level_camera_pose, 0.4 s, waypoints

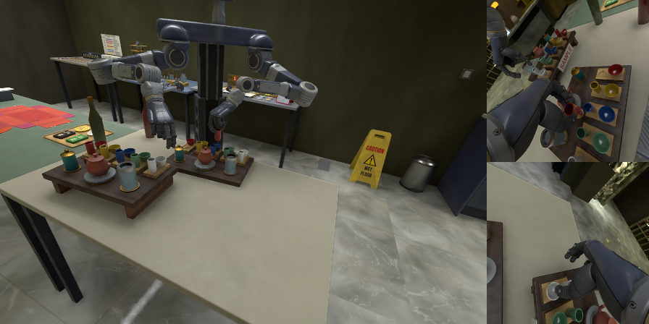R -247 348 730, 0 100 0, 55 0 -84, 61, tips 15 9 124, 24 85 125, 6 85 125, -9 40 66, -21 39 60. L -86 383 963, 0 100 1, 88 0 47, 20, tips 15 -28 124, 24 -63 125, 6 -63 125, -10 -42 56, -22 -42 51. Base. Camera 560, 4 49 87, 100 -9 0
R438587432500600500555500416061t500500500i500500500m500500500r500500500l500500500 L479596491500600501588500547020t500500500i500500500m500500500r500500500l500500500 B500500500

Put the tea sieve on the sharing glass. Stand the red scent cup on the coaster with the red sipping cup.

R437586432500600500554500416061i500501500m500501500 L455597498500600500595500530005t501488497i499505499m500507497
